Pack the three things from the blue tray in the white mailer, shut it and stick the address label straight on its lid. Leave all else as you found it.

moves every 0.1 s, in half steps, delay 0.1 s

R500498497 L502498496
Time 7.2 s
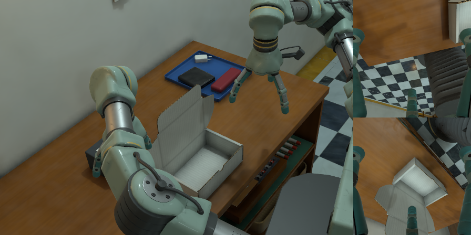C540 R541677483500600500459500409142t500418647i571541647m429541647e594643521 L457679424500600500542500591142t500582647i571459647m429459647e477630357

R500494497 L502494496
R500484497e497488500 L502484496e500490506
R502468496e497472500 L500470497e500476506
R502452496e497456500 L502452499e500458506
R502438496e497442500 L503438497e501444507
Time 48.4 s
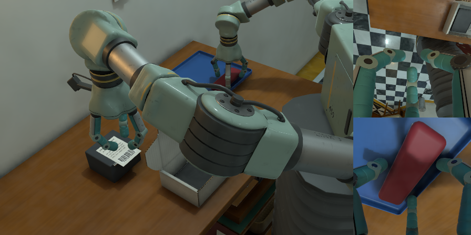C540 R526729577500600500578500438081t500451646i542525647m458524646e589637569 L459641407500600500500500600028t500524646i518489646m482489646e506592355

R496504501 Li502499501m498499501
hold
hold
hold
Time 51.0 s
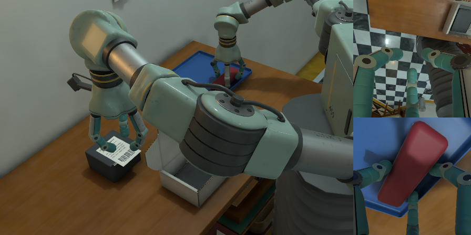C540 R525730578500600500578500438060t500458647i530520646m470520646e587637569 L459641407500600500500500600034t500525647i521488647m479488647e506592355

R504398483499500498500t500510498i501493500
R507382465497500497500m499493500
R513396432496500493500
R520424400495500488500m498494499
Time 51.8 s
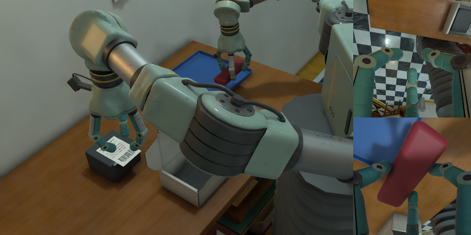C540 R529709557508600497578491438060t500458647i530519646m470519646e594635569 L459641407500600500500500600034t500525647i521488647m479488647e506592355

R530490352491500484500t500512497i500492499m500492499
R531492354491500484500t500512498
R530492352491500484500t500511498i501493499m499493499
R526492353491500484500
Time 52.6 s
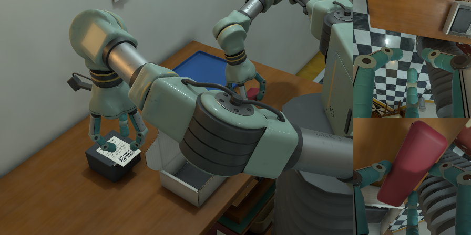C540 R536708512524597489575475439059t500457647i530519646m470519646e572634568 L460641407500600500500500600034t500525647i521488647m479488647e506592355

R457498361502500506500
R439498368505502512500 L503496497
R421500378507502518500
R409502386508502522500
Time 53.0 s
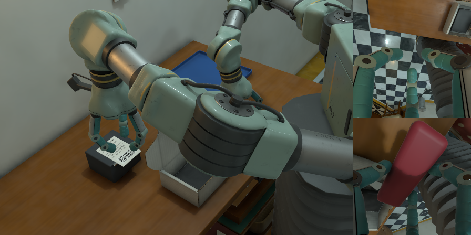C540 R529708491521597491575478438059t500457647i530519646m470519646e547634560 L459641407500600500500500600034t500525647i521488647m479488647e506592355

R399502392509500526500
R398504397509500526500
R402502405509500526500e395498397
R414502416509502524500e412492404
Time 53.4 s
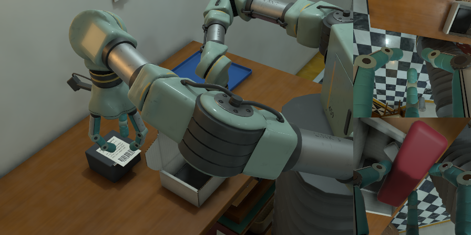C540 R513709475509600496577491437059t500457647i530519646m470519646e526635546 L459641407500600500500500600034t500525647i521488647m479488647e506592355

R439500439507502518500e439490431
Re468498462
hold
hold
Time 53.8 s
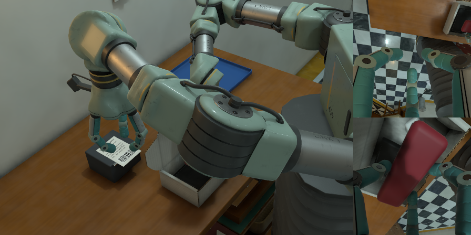C540 R503709466501600500577500436059t500457647i530519646m470519646e514634534 L459641407500600500500500600034t500525647i521488647m479488647e506592355

hold
hold
R502524499500498500500
R500550500
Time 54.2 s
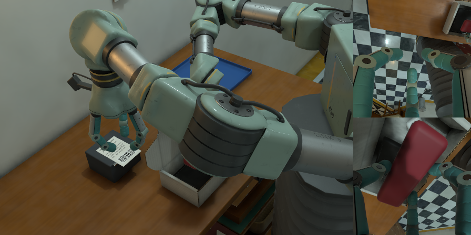C540 R503709466500600500577500436059t500457647i530519646m470519646e514634533 L460641407500600500500500600034t500525647i521488647m479488647e506592355

R500570500
R500572500
R502562499
R504548499t500509499i500496500m500496500
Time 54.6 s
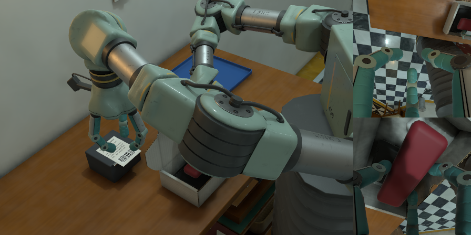C540 R502720466500600500578500437059t500457647i530519646m470519646e514640533 L459641407500600500500500600034t500525647i521488647m479488647e506592355

R503528497t500503500i500498500m500498500
Rt500499500i501500500m499500500
R502504499t500498500i502501500m498501500
Rt500497500i504502500m496502500
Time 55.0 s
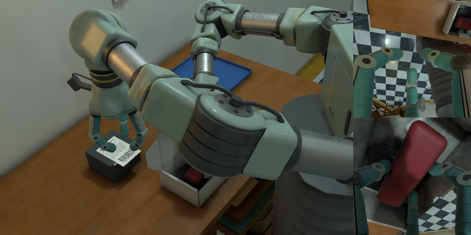C540 R502725466500600500578500437061t500456647i530519646m470519646e514644532 L459641407500600500500500600034t500525647i521488647m479488647e506592355

Rt500496500i505502500m495502500
Rt500494499i509504500m491504500
Rt500498499
Rt500501500i506502501
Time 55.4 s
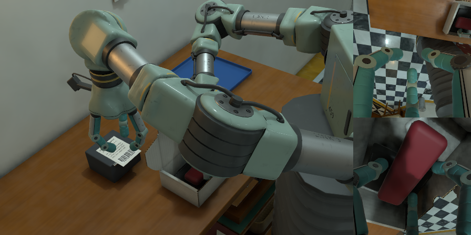C540 R502725466500600500578500437074t500450647i536522646m463522646e514645532 L459641407500600500500500600034t500525647i521488647m479488647e506592355

hold
hold
Rm499500501
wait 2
R503462497
R503426497
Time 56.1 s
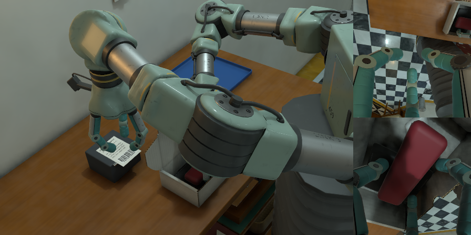C540 R502725466500600500578500437079t500452647i541524647m459524647e514645532 L459641407500600500500500600034t500525647i521488647m479488647e506592355

R503396497e498430507
R503392497
R504420499
R502452499
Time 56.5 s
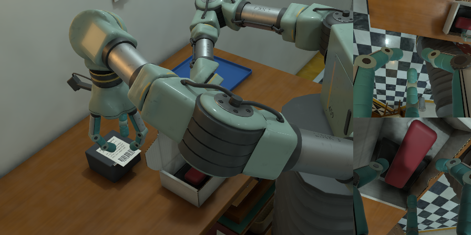C540 R502711466500600500578500437079t500452647i541524647m459524647e514636533 L459641407500600500500500600034t500525647i521488647m479488647e506592355

hold
hold
R502496499
hold
